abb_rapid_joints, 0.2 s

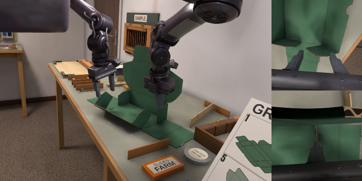R joints 73 33 -100 91 -63 -24 142, 497 -122 78, 20 1 -98, 4 -100 0, 0. L joints 84 31 -116 110 -61 -26 77, 409 107 91, 20 1 -98, -98 -2 -20, 66. Torso joints 831. Base. Camera -148 -599 394, 69 65 -31, 70 -71 7
T_ROB_R: MoveAbsJ [72.9,33.0,-100.0,91.5,-63.3,-24.4,142.3], vmax, fine, tool0;
T_ROB_R: g_MoveTo 0.0;
T_ROB_L: MoveAbsJ [84.4,31.0,-116.3,110.0,-61.3,-25.7,77.1], vmax, fine, tool0;
T_ROB_L: g_MoveTo 65.9;
Set_torso [831.0];
Set_base [0.0,0.0,0.0];

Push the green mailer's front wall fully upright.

T_ROB_R: MoveAbsJ [72.5,32.8,-100.1,91.2,-63.0,-24.4,142.2], vmax, fine, tool0;
T_ROB_L: MoveAbsJ [84.5,30.5,-115.1,104.4,-60.9,-20.4,72.8], vmax, fine, tool0;
T_ROB_L: g_MoveTo 65.6;
Set_base [-0.1,0.0,0.0];
